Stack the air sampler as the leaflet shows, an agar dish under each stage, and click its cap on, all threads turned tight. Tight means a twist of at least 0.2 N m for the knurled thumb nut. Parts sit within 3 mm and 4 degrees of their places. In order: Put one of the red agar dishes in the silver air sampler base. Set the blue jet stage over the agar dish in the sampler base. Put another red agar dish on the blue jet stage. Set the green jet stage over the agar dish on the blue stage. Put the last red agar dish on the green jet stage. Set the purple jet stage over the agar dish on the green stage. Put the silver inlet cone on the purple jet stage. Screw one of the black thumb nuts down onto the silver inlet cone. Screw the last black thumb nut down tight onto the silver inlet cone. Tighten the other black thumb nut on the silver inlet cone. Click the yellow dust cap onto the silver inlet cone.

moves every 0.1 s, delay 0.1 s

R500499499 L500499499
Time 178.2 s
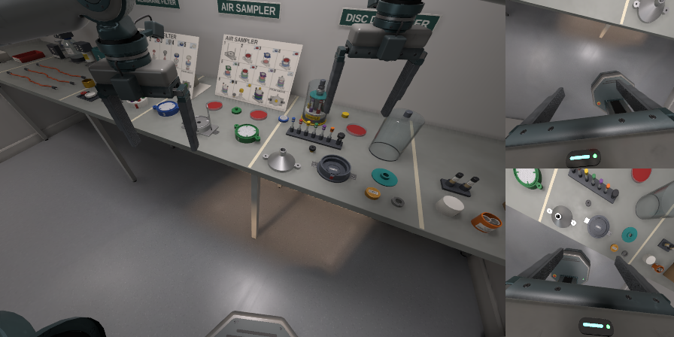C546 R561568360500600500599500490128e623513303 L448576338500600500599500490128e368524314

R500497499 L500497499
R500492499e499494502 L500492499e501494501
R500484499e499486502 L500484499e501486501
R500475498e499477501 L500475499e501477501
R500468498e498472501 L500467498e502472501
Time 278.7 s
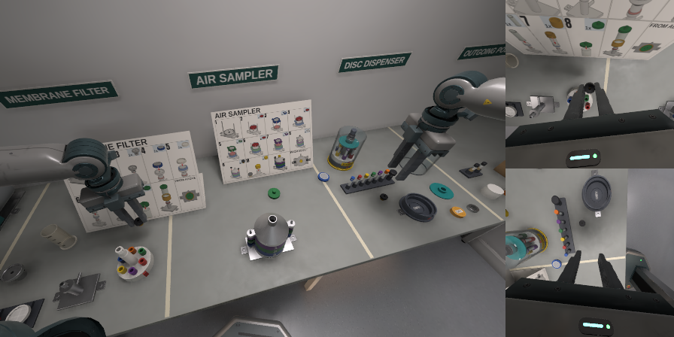C546 R612620357500600500498500400042e650540281 L412643327499600500590501543025e342552285

L578477493500490499500e550481573
L577477493500491499500
L577476492500490499500
L577476491500490499500
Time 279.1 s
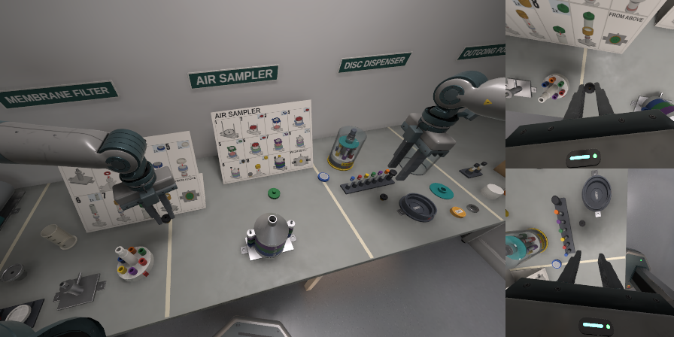C546 R612620357500600500498500400042e650540281 L436636325500600501585500553025e356547307

L577476490500490499500e573481560
L577477490500490500500e577480556
L577477489499491500500e582480550
L576479489499491500500e583482543
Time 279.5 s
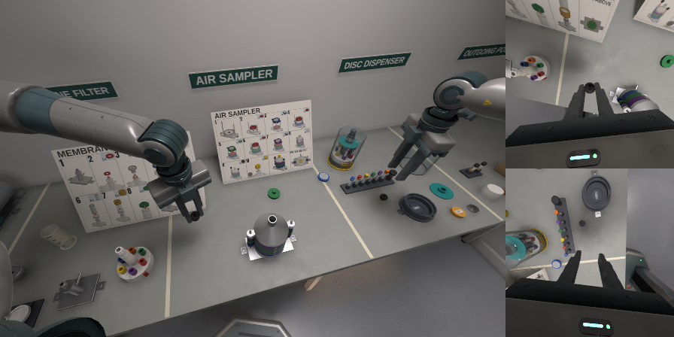C546 R612620356500600500498500400042e650540281 L459629323500600501579500561025e377541327

L575483488500491499500e582486536
L569492489500491499500e576492529
L559504490500492499500
L543514493500494499500
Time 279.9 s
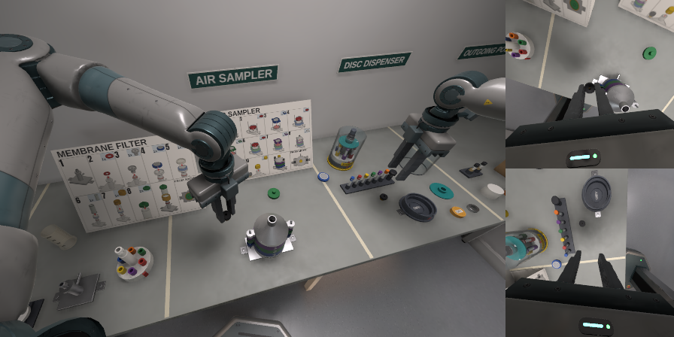C546 R611620356500600500498500400042e650540281 L480624320499600500574501568025e403536339

L525520495500496499500
L511518497
L503512498500498499500
hold
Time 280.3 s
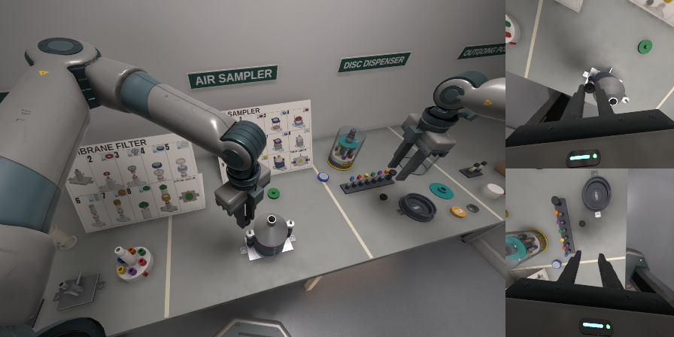C546 R611621356499600500498500400042e649540281 L493628318499600500569501573025e415540344

hold
hold
hold
hold
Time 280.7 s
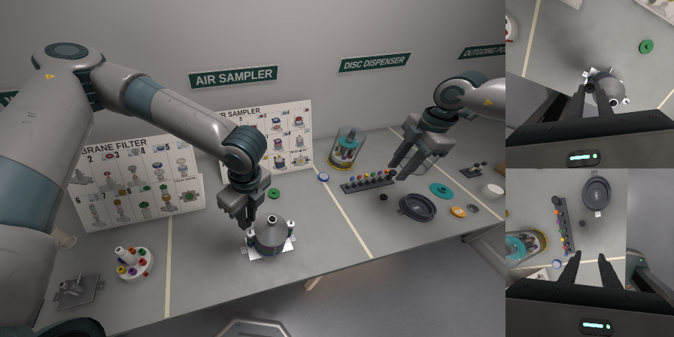C546 R611620356500600500498500400042e650540281 L494630318500600500568500573025e416541344

hold
L497500499
hold
hold
hold
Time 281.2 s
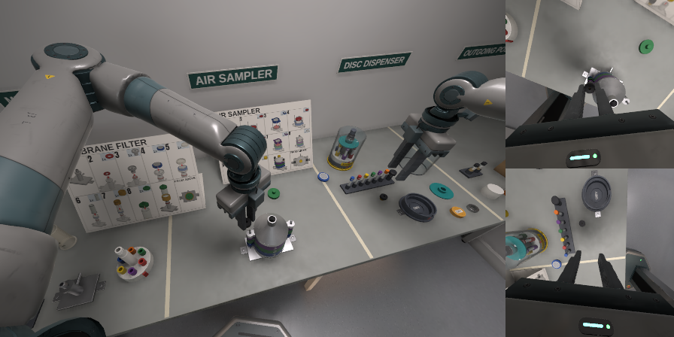C546 R611620356499600500498500400042e650540281 L493630318500600500568500573025e416541344

hold
L503502495
L507505493
L507508492
L505510494
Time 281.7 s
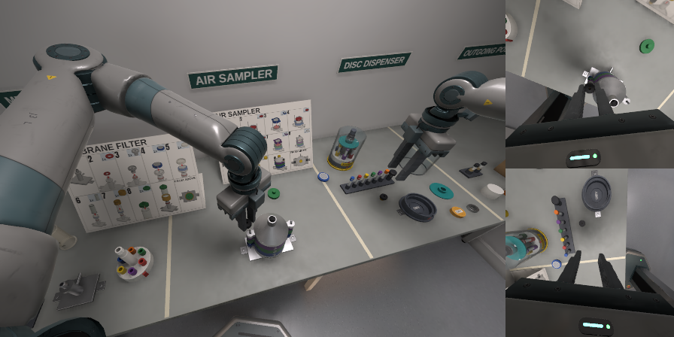C546 R611620356500600500498500400042e650540281 L494631318500600500568500573025e417542344

L502510497
L500511498
L499511499
L499510499
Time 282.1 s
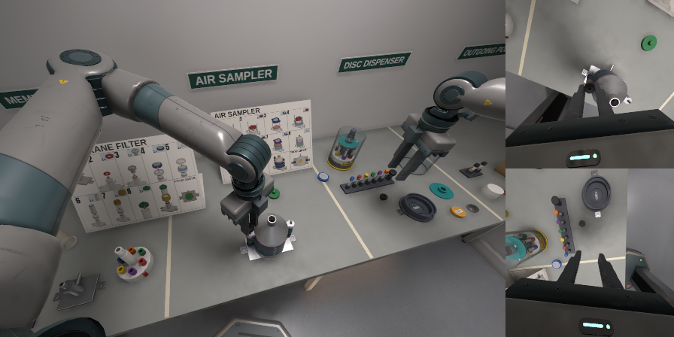C546 R611620356499600500498500400042e650540281 L495634316500600500568500573025e419544345

L499507499
hold
hold
hold
